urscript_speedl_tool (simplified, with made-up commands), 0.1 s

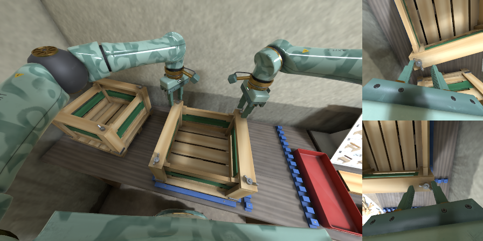R 255 359 350, -1 100 0, 4 0 100, 44. L -24 358 415, 0 100 0, -70 0 -72, 44. Base. Camera 1383, 0 77 64, 100 0 0

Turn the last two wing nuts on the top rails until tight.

right: speedl(in_tool([-0.069, -0.050, 0.000, 0.03, -0.06, -0.67]), a=5)
right: rq_move(153)
left: speedl(in_tool([0.070, 0.048, -0.007, 0.01, -0.02, -0.61]), a=5)
left: rq_move(153)
set_base([0.000, 0.000, 0.00])
